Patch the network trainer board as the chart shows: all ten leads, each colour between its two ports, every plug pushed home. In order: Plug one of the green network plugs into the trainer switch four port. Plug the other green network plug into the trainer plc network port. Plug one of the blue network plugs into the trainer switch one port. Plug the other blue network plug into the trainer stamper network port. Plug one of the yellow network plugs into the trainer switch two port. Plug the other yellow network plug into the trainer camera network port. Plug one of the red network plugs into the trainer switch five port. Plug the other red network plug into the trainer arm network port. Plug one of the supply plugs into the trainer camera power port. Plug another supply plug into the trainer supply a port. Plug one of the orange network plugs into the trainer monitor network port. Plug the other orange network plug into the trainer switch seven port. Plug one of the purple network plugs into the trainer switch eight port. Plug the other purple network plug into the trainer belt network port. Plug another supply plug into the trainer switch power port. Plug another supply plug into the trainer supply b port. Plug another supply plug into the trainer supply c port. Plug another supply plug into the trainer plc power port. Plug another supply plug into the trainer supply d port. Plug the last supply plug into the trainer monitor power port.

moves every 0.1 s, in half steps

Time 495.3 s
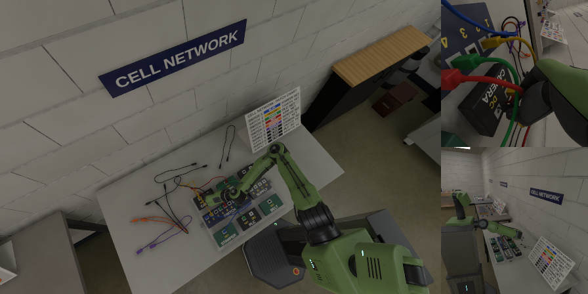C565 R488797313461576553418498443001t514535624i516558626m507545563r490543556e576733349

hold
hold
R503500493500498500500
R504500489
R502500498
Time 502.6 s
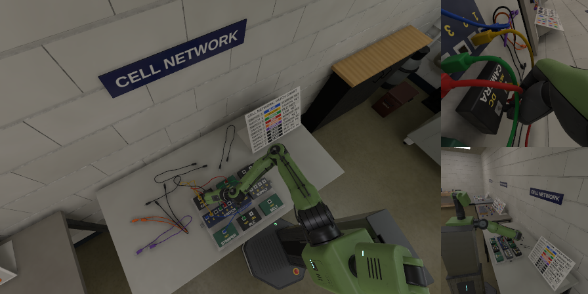C565 R487798315466579552412494452000t513536625i516558626m507545563r490543556e576735348

Rt504518494i504481493m500500499
Rt504519493i504480492
hold
R502504502
R504504501
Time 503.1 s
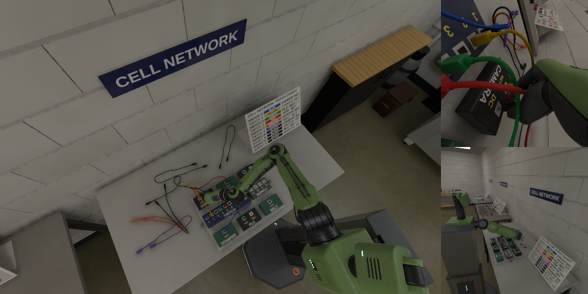C565 R487798315466579551412494452000t513538624i522558627m507545562r490543556e576735348

R507504503
R509504503502500498500
hold
R505504503
R505504503500502500500
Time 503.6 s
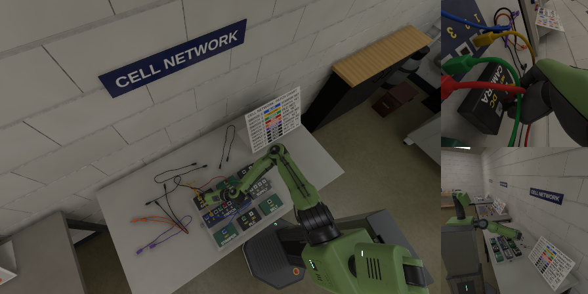C565 R487798315466579552413494452000t513539624i522558627m507545562r490543556e576734348

hold
hold
R505504507500502498500
R508504509502504498500
R508504509502504498500
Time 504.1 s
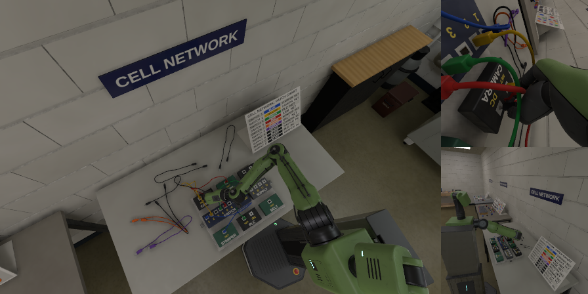C565 R488798315467579552412494454000t512539624i522558627m507545562r490543556e576734348

R508506509
R508506509502502498500
hold
hold
hold
hold
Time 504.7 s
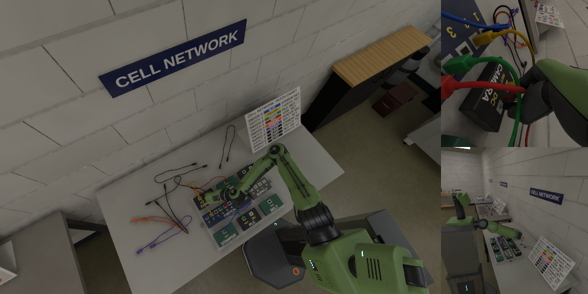C565 R488798315468579552411494454000t513539624i522558627m507545562r490543556e576734349

hold
R508506509t505525489i499471486m500500501r500500501
R508510509502502498500t506532484i500464480
R508514509t507533483i502463479
R508514511i506463479
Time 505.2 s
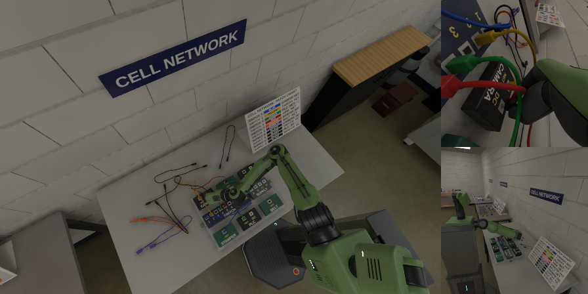C565 R489799315468579552411495454000t511538624i517558626m507545563r490543556e577735348

R506516513502502498500r500500499
R507518515m500500499
R507518515
R506518513
R504520513
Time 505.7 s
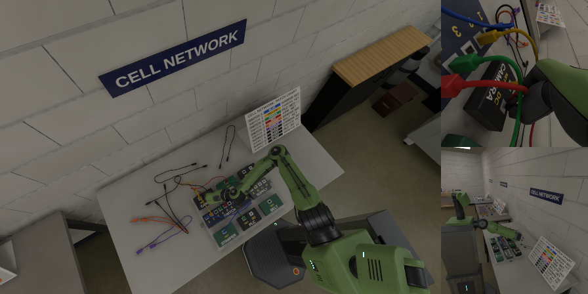C565 R489800315468579552411495454000t510539624i516559626m507545562r490543555e577736348

hold
hold
hold
R504518513
R504518511
hold
